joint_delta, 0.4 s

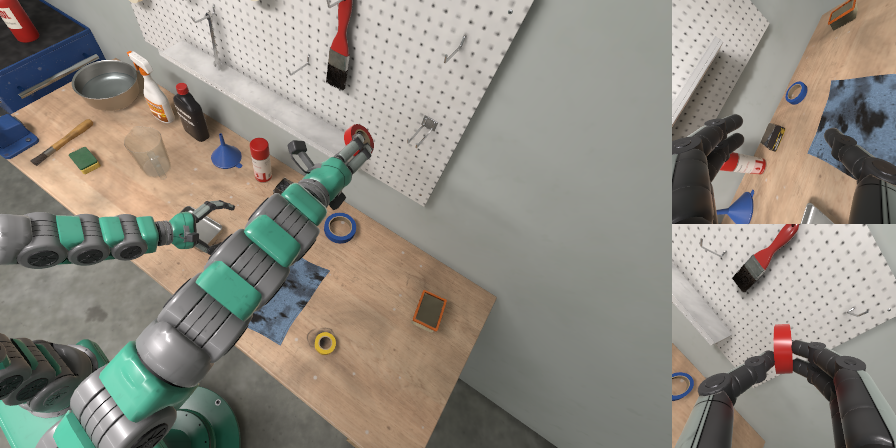R joints -1 5 -2 14 28 11 13, 794 -78 608, 94 28 -20, 32 -51 80, 14, tips 0 -16 145, 12 15 146, -12 15 147. L joints 5 -3 11 36 -26 -5 35, 608 153 248, 86 -27 -43, -51 -48 -72, 89, tips 0 54 145, 12 -53 147, -12 -53 147. Camera 415 -352 1105, 41 31 -85, 70 -71 8

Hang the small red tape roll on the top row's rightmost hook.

R506505482505470435452486t500511496i500490496m500490496 L500500501500499500500501t500499500i500500500m500500500
